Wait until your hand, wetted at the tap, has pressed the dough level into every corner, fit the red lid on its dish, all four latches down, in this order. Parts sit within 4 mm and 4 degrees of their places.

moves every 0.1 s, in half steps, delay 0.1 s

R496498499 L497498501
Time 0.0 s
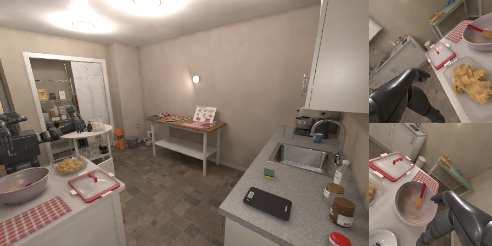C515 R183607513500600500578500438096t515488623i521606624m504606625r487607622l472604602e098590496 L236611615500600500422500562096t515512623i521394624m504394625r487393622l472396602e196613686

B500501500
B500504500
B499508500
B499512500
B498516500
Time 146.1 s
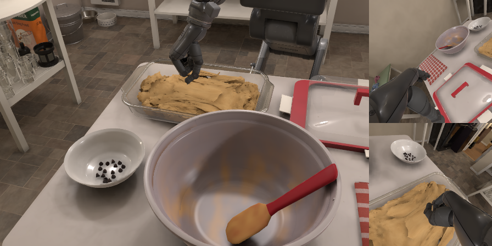C540 R501624443527594482404526488000t533564605i520542563m506541565r490538559l478537555e470569521 L624561419500600500544500590096t515512623i521394624m504394625r487393622l472396602e686562474

R488508504500544500500t501501498
R489530506500538500500t500501498
R490556507500532500500
R492580509500520500500
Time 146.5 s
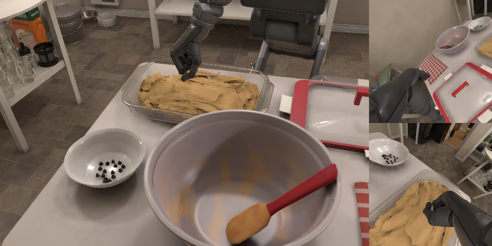C540 R499625443522594475405526515000t535564603i520542563m506541564r490538559l478537555e473570518 L624561419500600500544500590096t515512623i521394624m504394625r487393622l472396602e686562474

R490588510
R487564512
R482546516t499500502m499500500
R480542517t499500502
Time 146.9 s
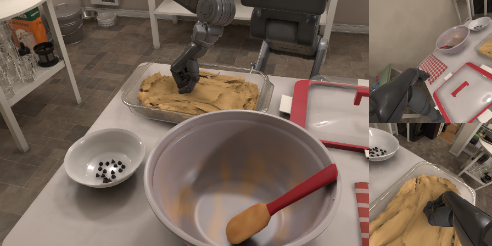C540 R498636443518594472406525523000t535566599i520542563m506540563r490538559l478537555e472576517 L625561420500600500544500590096t515512623i521394624m504394625r487393622l472396602e686562474

R478540517t498500503
R478538517m500501503
R479536516t497500505m501501504
R482536513t496501505m501502505
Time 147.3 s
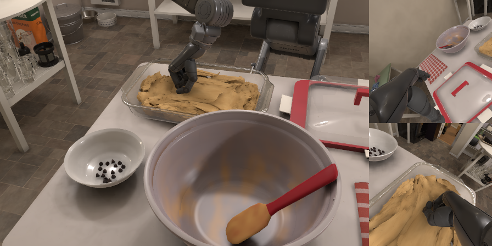C540 R496637445517594472405524522000t536565599i520542563m505539561r490538559l478537555e471576519 L625562420500600500544500590096t515512623i521394624m504394625r487393622l472396602e686562474

R484528512t495501505
R486490511m501503506
R487450510t495501504m500503506
R490448507t495502503
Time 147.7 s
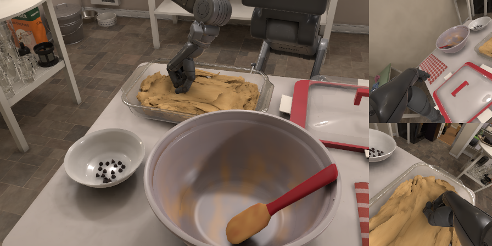C540 R495636446517595473405523523000t536564603i520542563m506540563r490538559l478537555e470576520 L625562420500600500544500590096t515512623i521394624m504394625r487393622l472396602e686562474

R499464506t498502500m500500499
Rt501502497m500499497
Rt502502496
hold
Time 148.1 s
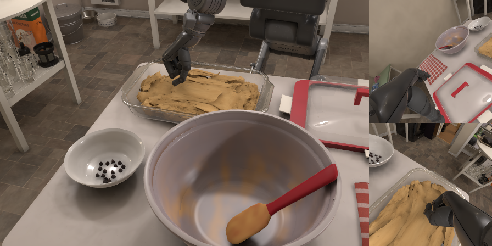C540 R494630447519595474406526524000t533564606i520542563m506541565r490538559l478537555e469573521 L624561419500600500544500590096t515512623i521394624m504394625r487393622l472396602e686562474

Rt501501498
hold
hold
Rt500501499
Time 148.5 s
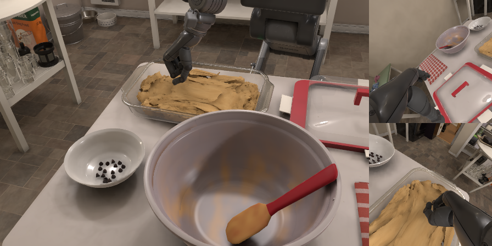C540 R494630447519594474406526524000t535565603i521542563m506541564r490538559l478537555e469572521 L624561419500600500544500590096t515512623i521394624m504394625r487393622l472396602e686562474

R499498496
R493492460
R488488424
R488504407
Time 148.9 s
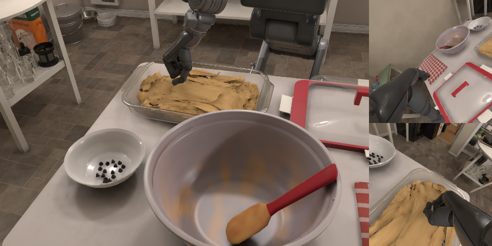C540 R494629444519594474406526524000t535565603i521542563m506541564r490538559l478537555e470572520 L624561419500600500544500590096t515512623i521394624m504394625r487393622l472396602e686562474

R489528416
R487556450
R484566482
R481556504
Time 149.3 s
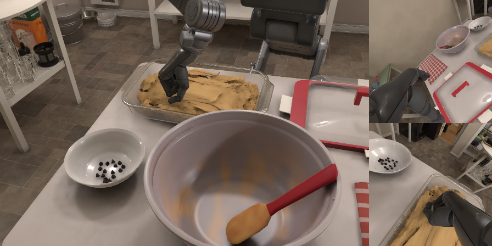C540 R491634428520595474406526524000t535565603i521542563m506541564r490538559l478537555e481576510 L624562419500600500544500590096t515512623i521394624m504394625r487393622l472396602e686562474

R477544512
R473542510
R473540510t499499503
R473538510m500501503
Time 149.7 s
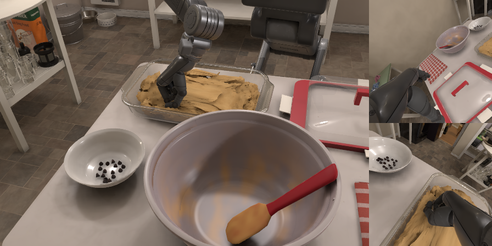C540 R490637429518595473406524523000t535566599i521542563m506539562r490537557l478537555e481578510 L625561420500600500544500590096t515512623i521394624m504394625r487393622l472396602e686562474

R473536510t499499505
Rm500502504
R479528508t498499504m500502504r500501503
R482488506t498499504m500503505
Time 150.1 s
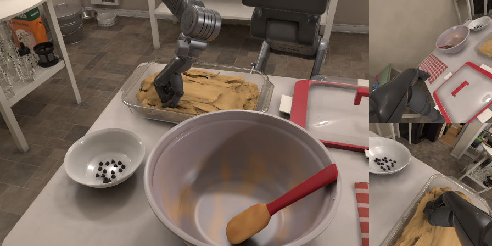C540 R488637429517595473406523523000t535566600i521542563m506539562r490537557l478537555e479578511 L625561420500600500544500590096t515512623i521394624m504394625r487393622l472396602e686562474

R483452508t498498504
R478464511t499499503r500501503
R483498518t500501500m500500499r499500500
R486544518t501502498m500499498r500500499
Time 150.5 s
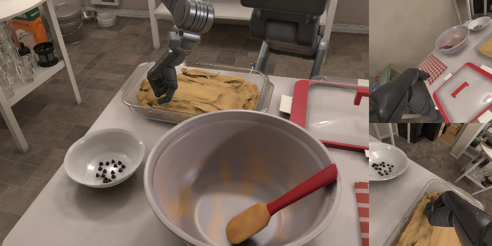C540 R484632430518595474406525524000t534564604i520542563m506542566r490538560l478537555e477575513 L623562419500600500544500590096t515512623i521394624m504394625r487393622l472396602e685562473

R486556511
R485546506m500499499
R479540508t499501499
R476536508
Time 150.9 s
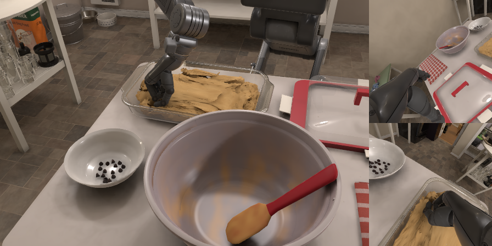C540 R482637432518594473406525523000t535565602i521542563m505540563r490538559l478537555e475578515 L625561420500600500544500590096t515512623i521394624m504394625r487393622l472396602e686562474

R474536509t498501499
R474534509t498502499m500501503
R474534509
R477532510t498504499m500502504
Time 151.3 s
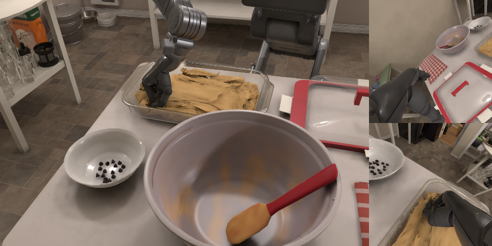C540 R480638432518595473406524523000t535563602i521542563m505539561r490537557l478537555e474579515 L625561420500600500544500590096t515512623i521394624m504394625r487393622l472396602e686562474

R480524510m500502505r499501502
R482484509t497504499m500503505
R482444513t497505499m500503505r499501503
R483434540m500503505
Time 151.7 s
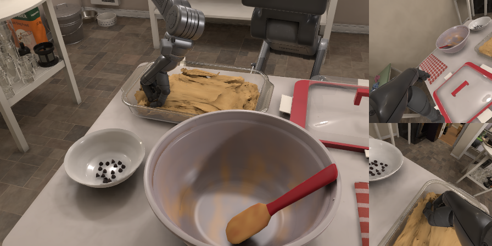C540 R479637433518595474406524523000t535564602i521542563m505539562r490538558l478537555e474578516 L625562420500600500544500590096t515512623i521394624m504394625r487393622l472396602e686562474

R492450573t499503498m500500499r501500500
R497494590t500500499m500499498
R499526578t501500499
R500556553m500499499
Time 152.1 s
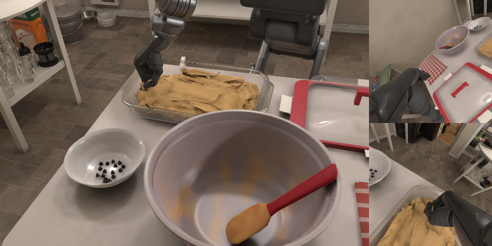C540 R476629444519594473406526524000t534566602i520542563m505541565r490538559l478537555e465573525 L624561419500600500544500590096t515512623i521394624m504394625r487393622l472396602e686562474

R503568530e486524515
R505552516
R507540520
R507536522
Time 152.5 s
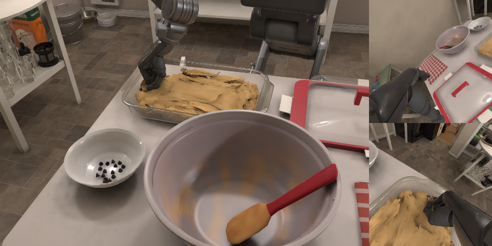C540 R477637450518594472406525523000t536566599i521542563m505540563r491538559l478537555e461576530 L624561419500600500544500590096t515512623i521394624m504394625r487393622l472396602e686562474

R507532522t497498504r499500500
R507530522
R506530521t496497505
Rt496496506r500500499
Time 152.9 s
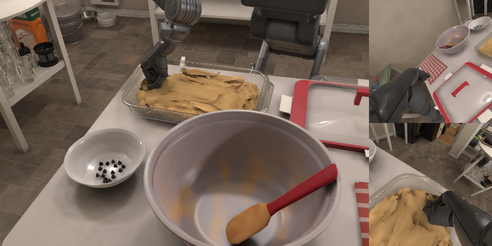C540 R478638452517595473406524523000t537567598i521542563m505540563r490538559l478537555e461576531 L624562419500600500544500590096t515512623i521394624m504394625r487393622l472396602e686562474

R505522516t495496507
R504482515m501501502
R503446510t494495508
R500458500t493496506m500501502
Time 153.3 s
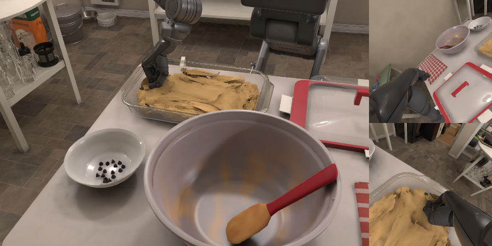C540 R478637454518595474406524523000t536566600i521542563m505540563r490538558l478537555e460575531 L624562419500600500544500590096t515512623i521394624m504394625r487393622l472396602e686562474

R498496491t499500500m499500500
R502544496t502502498
R504556502t503502497r500500501
R508544511t502502497m500500499
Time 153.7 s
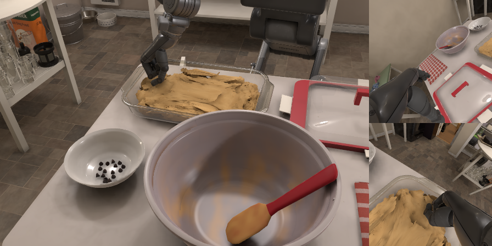C540 R478635453519595474406526524000t533563605i520542563m505541565r490538558l478537555e461575531 L624561419500600500544500590096t515512623i521394624m504394625r487393622l472396602e686562474

R508538517t500501499
R507534520
R508532521t498500502m501500500
R508530521t497500503r501500500
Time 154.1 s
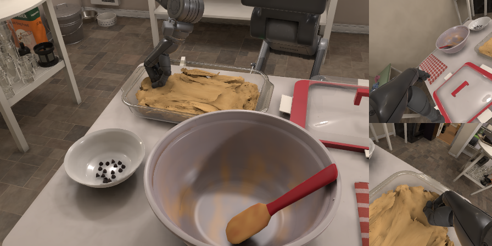C540 R480638455518594472406524523000t537566599i521542563m505540564r490538559l478537555e460576531 L624561420500600500544500590096t515512623i521394624m504394625r487393622l472396602e686562474

R510530520t496499504
hold
R506522515t495498506
R505482514t495497506
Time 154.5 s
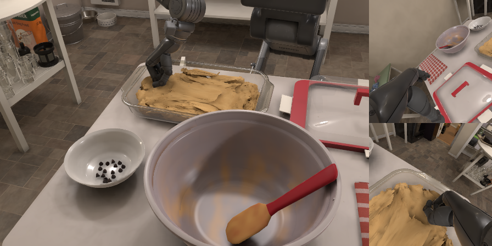C540 R481638456517595473406524522000t538567598i521542563m505540564r490538559l478537555e460576532 L624562419500600500544500590096t515512623i521394624m504394625r487393622l472396602e686562474

R505442514t494496507
R504440509t493496506
R501460504t498499500r499500500
Rt501501498
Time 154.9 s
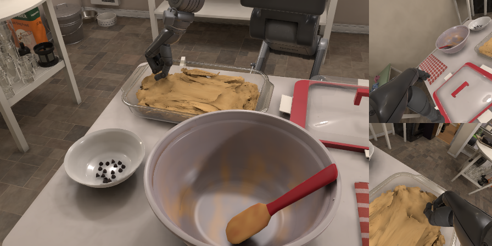C540 R481631457519595474406525523000t533564605i520542563m506540564r491538559l478537555e459573533 L624561419500600500544500590096t515512623i521394624m504394625r487393622l472396602e686562474

Rt502502497
hold
Rt501502498
hold
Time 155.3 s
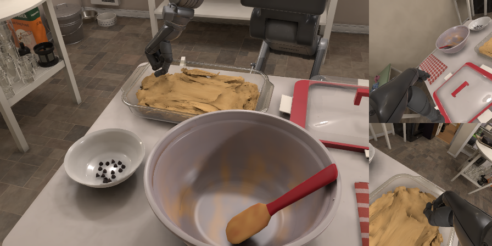C540 R481630458519595474406526524000t534564603i520542563m506540564r490538559l478537555e459573533 L624561419500600500544500590096t515512623i521394624m504394625r487393622l472396602e686562474

hold
Rt500501499
hold
hold
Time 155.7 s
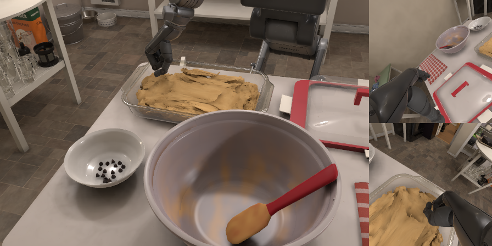C540 R481630458519594474406526524000t535565602i521542563m506540564r490538559l478537555e459572533 L624561419500600500544500590096t515512623i521394624m504394625r487393622l472396602e686562474

R509476496500486500500
R520458490500474500500
R526456488499464498500
R524476492500462500500
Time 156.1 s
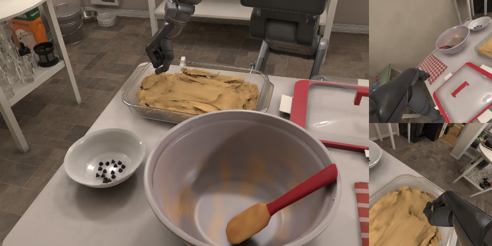C540 R483626456521595475405526516000t535565602i521542563m506540564r490538559l478537555e460571533 L624561419500600500544500590096t515512623i521394624m504394625r487393622l472396602e686562474

R518490494500462500500
R518496494500462500500
R518498494499462498500e496494508
R519502496499462498500e496500505
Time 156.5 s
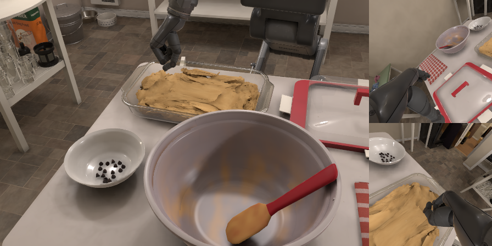C540 R488623455527595482404526492000t535565602i521542563m506540564r490538559l478537555e459570534 L624561419500600500544500590096t515512623i521394624m504394625r487393622l472396602e686562474

R518506497500462500500e496502505
R516514495500464500500
R515536496500468500500
R512564499499476498500
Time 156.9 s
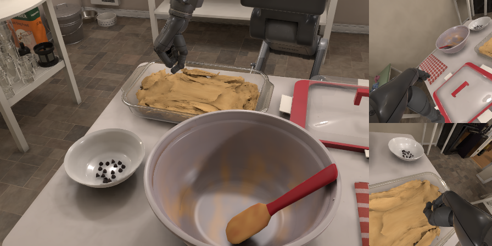C540 R492624454531595489409526468000t535565602i521542563m506540564r490538559l478537555e459570535 L624561419500600500544500590096t515512623i521394624m504394625r487393622l472396602e686562474

R505580506500486500500
R498578511
R493556518
R490544523
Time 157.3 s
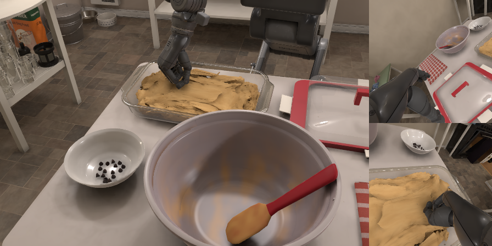C540 R493636453532595492413525457000t535566599i521542563m506540564r490537559l478537555e458576535 L624561419500600500544500590096t515512623i521394624m504394625r487393622l472396602e686562474

R488540524505502496500t498499503
R486540525t497498504m500500501
R488538527t497497505r501501501
R488538527t496497506m500500501
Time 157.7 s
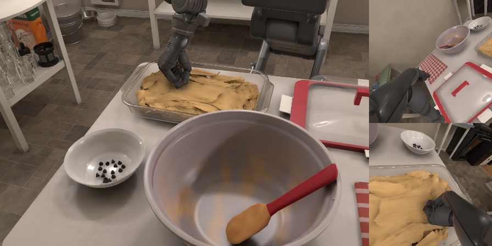C540 R493637455530595490413523455000t537568597i521542563m505540563r490537558l478537555e456577538 L625562419500600500544500590096t515512623i521394624m504394625r487393622l472396602e686562474

R488536524t496496507
R488528521t495496508
R490488520m500501501r500501502
R492446519508502494500t494495509
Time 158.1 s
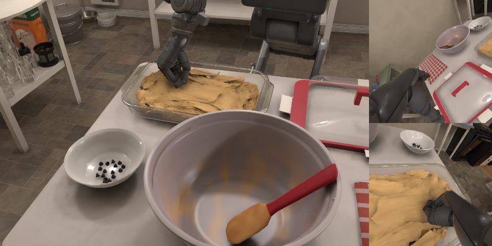C540 R492638456530595490414522455000t537568597i521542563m505540563r491537558l478537555e456577539 L625562419500600500544500590096t515512623i521394624m504394625r487393622l472396602e686562474

R492422516504492495500t493494509
R499418508499478496500t497498502r499500500
R502446509499468498500t501501498
R500474507500464500500r500499499
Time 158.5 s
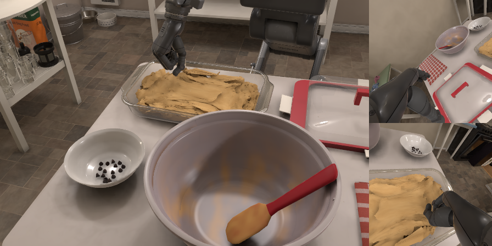C540 R490626459532594494417526451000t532562607i520542563m505541564r490538560l478537555e454572543 L623561419500600500544500590096t515512623i521394624m504394625r487393622l472396602e685562474

R498496507500462500500t502502497
R495510506502464499500t501502497
R498538507500468500500e492516513
R499566508500476500500e491528512
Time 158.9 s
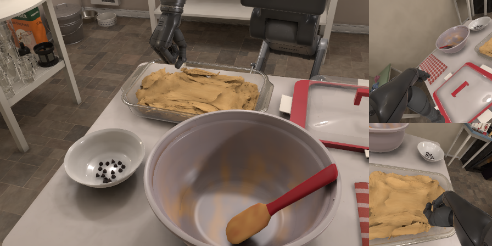C540 R491624460533595503431526432000t534564603i520542563m505541564r490537559l478537555e453573546 L624561419500600500544500590096t515512623i521394624m504394625r487393622l472396602e686562474

R500584513500486500500e493534508
R498582514
R498556517
R497542522
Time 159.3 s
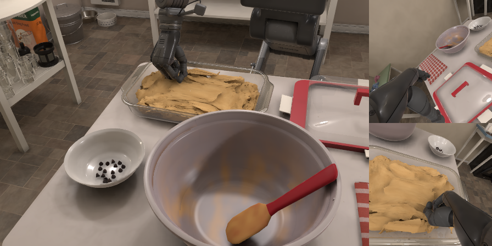C540 R490637462532595506439525424000t535565600i521542563m505540564r490537559l478537555e452578547 L624561419500600500544500590096t515512623i521394624m504394625r487393622l472396602e686562474

R496538525t499499503
R495536526m501500500
R495534526
R495534526t498498505r500501500
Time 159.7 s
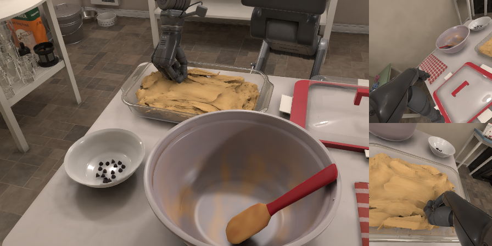C540 R490638463530595503440522423000t536568597i521542563m505540564r490537559l478537555e451579550 L625562419500600500544500590096t515512623i521394624m504394625r487393622l472396602e686562474

Rt497497506m501500501
R496526521t497496507
R497486520t496495508
R496446518t496495509
